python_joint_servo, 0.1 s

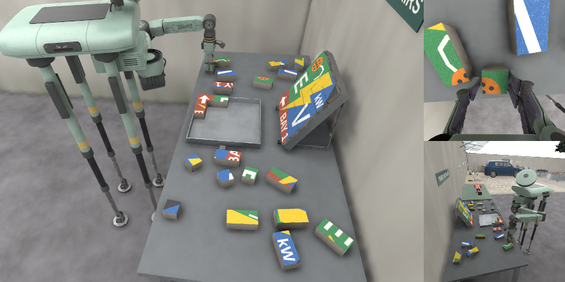R joints -103 99 80 113 78 96 8, 538 317 50, 0 0 -100, -33 -94 0, 56. Torso joints 571. Base. Camera 373 -1123 858, 8 70 -71, 99 -13 -2
arm.servo_j([-1.797, 1.733, 1.396, 1.971, 1.355, 1.667, 0.141])
arm.gripper.move(0.056)
torso.move(0.571)
base.move(0.000, 0.000, 0.000)

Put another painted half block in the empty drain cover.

arm.gripper.move(0.043)
